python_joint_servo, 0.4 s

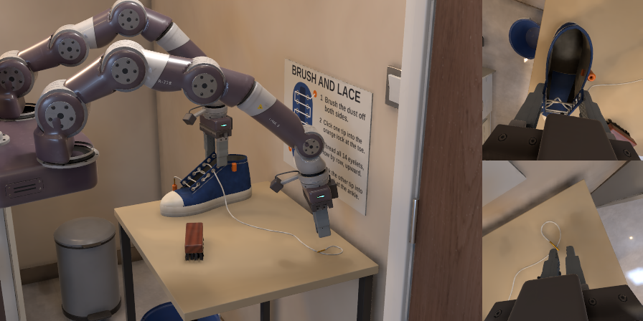R joints 25 57 34 39 1 39 0, 575 -425 72, 17 -7 -98, -42 -91 -1, 14. L joints -23 65 -11 82 0 44 21, 530 -6 131, 0 0 -100, -3 -100 0, 57. Torso joints 789. Base. Camera -353 -1557 782, 50 80 -35, 85 -53 -1
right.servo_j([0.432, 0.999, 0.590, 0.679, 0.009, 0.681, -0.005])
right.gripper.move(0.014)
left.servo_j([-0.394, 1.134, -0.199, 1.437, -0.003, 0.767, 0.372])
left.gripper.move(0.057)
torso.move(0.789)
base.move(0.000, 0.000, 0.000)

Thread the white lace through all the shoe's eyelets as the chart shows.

right.servo_j([0.376, 0.742, 0.944, 0.565, 0.007, 0.707, -0.004])
left.servo_j([-0.395, 1.133, -0.199, 1.443, -0.008, 0.759, 0.376])
left.gripper.move(0.047)
